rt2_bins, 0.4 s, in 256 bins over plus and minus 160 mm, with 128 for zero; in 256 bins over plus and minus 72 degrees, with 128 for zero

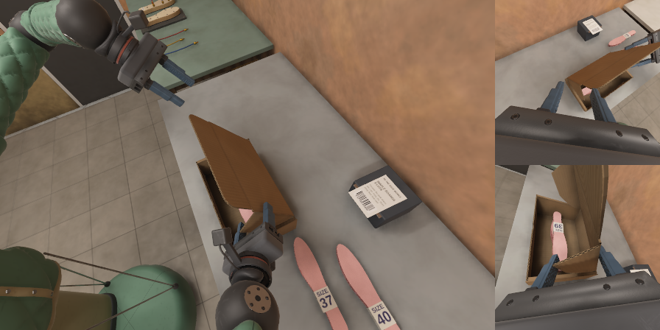R 715 79 165, 17 82 -54, 82 18 54, 70. L 625 361 315, 62 -27 -74, -51 -85 -11, 50. Base. Camera 731 -95 658, -1 54 -84, 97 -20 -13

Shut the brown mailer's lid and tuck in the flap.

0 128 128 128 128 128 128 105 158 90 146 132 136 100 139 128 128 128
